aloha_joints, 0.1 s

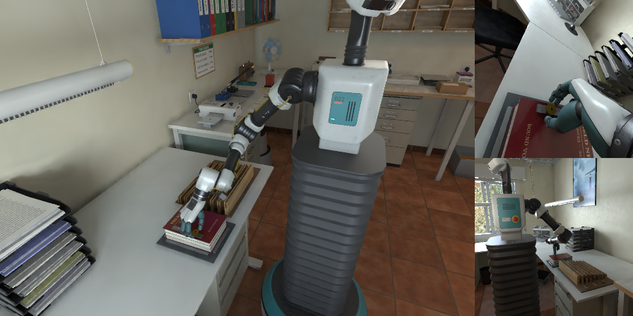R joints -23 42 102 17 -45 38, 346 -457 96, -1 -1 -100, 95 -30 0, 32, tips 15 23 124, 23 70 125, 6 70 125, -10 39 65, -22 39 59. Torso joints 439. Base. Camera 940 26 864, -77 -37 -51, -41 91 -4
[-0.400, 0.734, 1.786, 0.291, -0.783, 0.655, 0.33, 0.015, 0.023, 0.124, 0.023, 0.070, 0.125, 0.006, 0.070, 0.125, -0.010, 0.039, 0.065, -0.022, 0.039, 0.059, 0.439, 0.000, 0.000, 0.000]

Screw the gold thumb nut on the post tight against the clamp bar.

[-0.425, 0.872, 1.763, 0.700, -0.635, 0.183, 0.33, 0.015, 0.023, 0.124, 0.023, 0.070, 0.125, 0.006, 0.070, 0.125, -0.010, 0.040, 0.065, -0.021, 0.039, 0.060, 0.439, 0.000, 0.000, 0.000]
